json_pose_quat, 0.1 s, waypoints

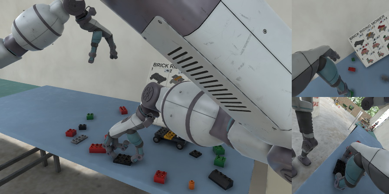R 379 -37 10, 0 0 -100, -26 97 0, 33, tips 23 22 140, 23 95 142, 8 55 92. L 599 245 306, 0 0 -100, -100 0 0, 119, tips 21 14 152, 30 -130 154, 6 -130 154. Base. Camera -119 -468 447, 79 53 -31, 56 -83 -1
{"right": {"position": [0.379, -0.037, 0.010], "rotation": [0.001, 0.129, -0.992, 0.000], "gripper": 0.033, "thumb": [0.023, 0.022, 0.140], "index": [0.023, 0.095, 0.142], "middle": [0.008, 0.055, 0.092]}, "left": {"position": [0.599, 0.245, 0.306], "rotation": [0.000, 0.707, -0.707, 0.000], "gripper": 0.119, "thumb": [0.021, 0.014, 0.152], "index": [0.030, -0.130, 0.154], "middle": [0.006, -0.130, 0.154]}, "base": [0.000, 0.000, 0.000]}

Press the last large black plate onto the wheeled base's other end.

{"right": {"position": [0.379, -0.037, 0.009], "rotation": [0.000, 0.126, -0.992, -0.001], "gripper": 0.017, "thumb": [0.024, 0.025, 0.138], "index": [0.024, 0.091, 0.139], "middle": [0.008, 0.055, 0.090]}, "left": {"thumb": [0.021, 0.013, 0.152]}, "base": [0.001, 0.000, 0.001]}
